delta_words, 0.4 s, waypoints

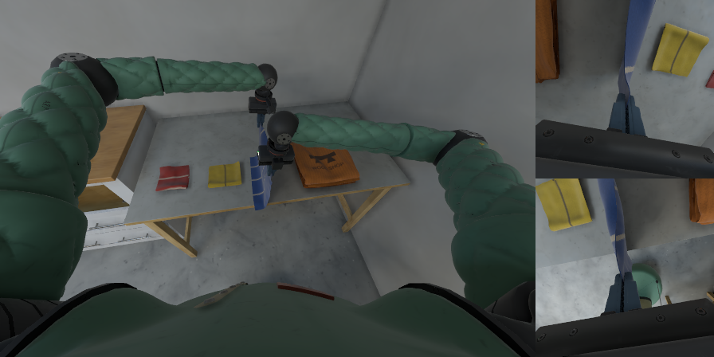R 11 508 408, -15 99 7, 98 14 17, 2. L -36 508 689, -14 99 3, -98 -13 -16, 2. Base. Head 0 53. Camera 1548, 0 80 60, 100 0 0

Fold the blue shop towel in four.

R right 39 down 34 away 8 tipaway 0 close 2 L right 39 down 34 away 6 tipleft 1 open 2 B500500500 E500500
